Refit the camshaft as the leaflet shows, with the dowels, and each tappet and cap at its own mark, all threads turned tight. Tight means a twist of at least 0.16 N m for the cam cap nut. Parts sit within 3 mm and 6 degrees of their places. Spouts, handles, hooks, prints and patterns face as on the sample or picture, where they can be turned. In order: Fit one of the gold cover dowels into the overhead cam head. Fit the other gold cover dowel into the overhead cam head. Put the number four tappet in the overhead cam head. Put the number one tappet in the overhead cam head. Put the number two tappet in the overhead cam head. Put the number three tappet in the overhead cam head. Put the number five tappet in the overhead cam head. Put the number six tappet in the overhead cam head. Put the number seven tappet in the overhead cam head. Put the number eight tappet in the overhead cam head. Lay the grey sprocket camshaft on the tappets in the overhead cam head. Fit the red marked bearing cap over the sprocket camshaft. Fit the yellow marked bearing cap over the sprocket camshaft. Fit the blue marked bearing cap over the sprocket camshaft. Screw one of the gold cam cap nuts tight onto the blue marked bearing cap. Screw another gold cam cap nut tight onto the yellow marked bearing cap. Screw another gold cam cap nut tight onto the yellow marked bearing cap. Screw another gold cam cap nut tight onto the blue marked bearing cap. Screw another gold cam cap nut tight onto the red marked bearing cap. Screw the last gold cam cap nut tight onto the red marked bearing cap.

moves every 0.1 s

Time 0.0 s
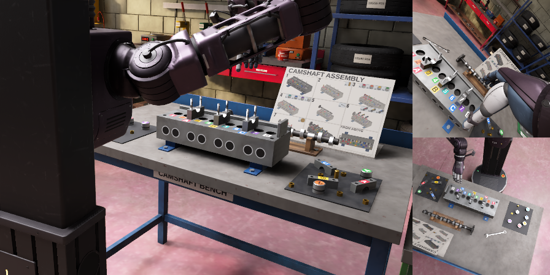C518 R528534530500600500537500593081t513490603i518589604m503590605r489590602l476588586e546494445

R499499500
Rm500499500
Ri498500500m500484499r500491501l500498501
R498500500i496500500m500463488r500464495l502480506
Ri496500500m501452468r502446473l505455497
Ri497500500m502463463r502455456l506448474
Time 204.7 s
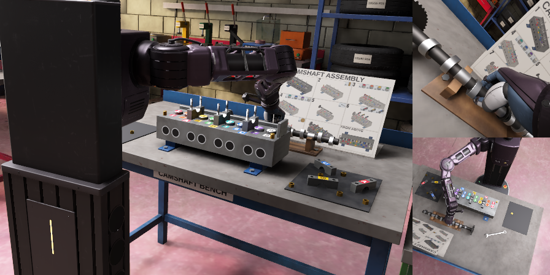C518 R564600592503600497552501586005t513532603i520550605m506549604r492533550l482533545e548529511

R499488501r500501498l500501499
R498482500
R498472500
R497461500e502481494
R492444497e503473490
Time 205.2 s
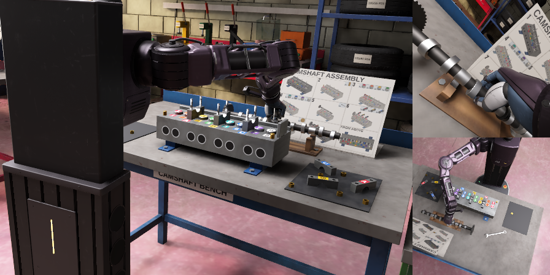C518 R564592592503600497552501586006t513531603i521551605m506550605r492534548l482534544e549525509

R486440493e504474487
R478444489e504476485
R471454485e503479486
R466458483e502479486
R462463482e501482488
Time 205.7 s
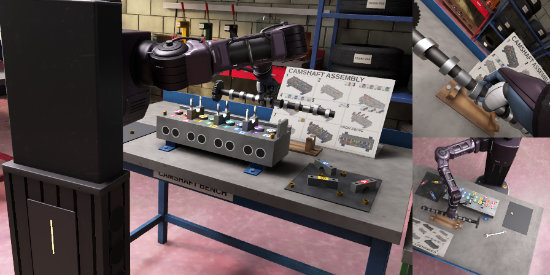C518 R552571586503600497552501586006t512532603i521551605m507551605r492534548l482534544e551514502

R459468480e501485488
R457472479e500487491
R457476478e499487493
R456478477e497486496
R455480477e496486499
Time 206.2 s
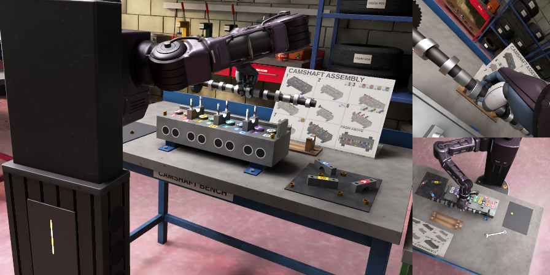C518 R534563577504600498552500586006t512532603i521551605m506551605r492534548l482534544e551508497

R455481477e493481501
R454482477e489474504
R455484477e484468506
R457488478e482469508
R461495480e481472510
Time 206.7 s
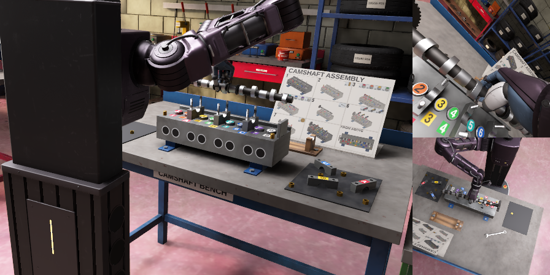C518 R511558566504600498552500586006t512532603i521551605m507551605r492534548l482534544e545496500

R473502486e485483510
R485506492e493496508
R495503497e497501504
Re499500501
Re499498499
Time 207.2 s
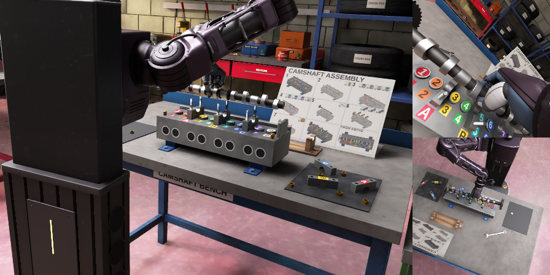C518 R506562563503600497552501586006t512532603i521551605m507551605r492534548l482534544e542493504

Re499498499
Re499498499
Re499498499
Re499498497
R498496498
